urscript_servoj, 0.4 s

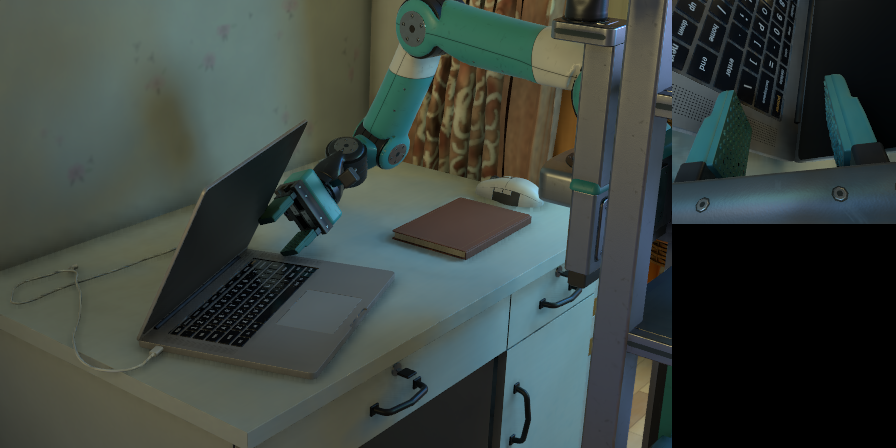R joints 9 78 85 -72 17 38, 686 77 54, -5 93 -37, 41 36 84, 53. Torso joints 670. Camera -384 1295 690, 58 -73 -36, -78 -62 1
servoj([0.1490, 1.3571, 1.4790, -1.2519, 0.3004, 0.6635])
rq_move(112)
set_torso([0.670])

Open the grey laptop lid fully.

servoj([0.1113, 1.3367, 1.4433, -1.1826, 0.2720, 0.9765])
rq_move(47)
set_torso([0.669])
